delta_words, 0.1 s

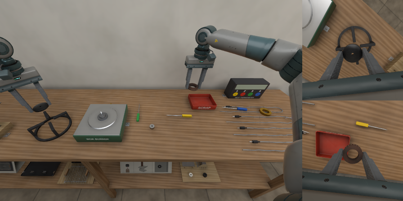R 238 392 588, 0 100 -1, -100 0 -1, 57. L -510 386 417, 0 100 0, -71 0 -70, 58. Base. Head -15 40. Camera 546, 0 65 76, 100 0 0

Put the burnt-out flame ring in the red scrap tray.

R right 61 down 23 away 19 cw 6 close 10 L up 1 close 10 B500500500 E500500
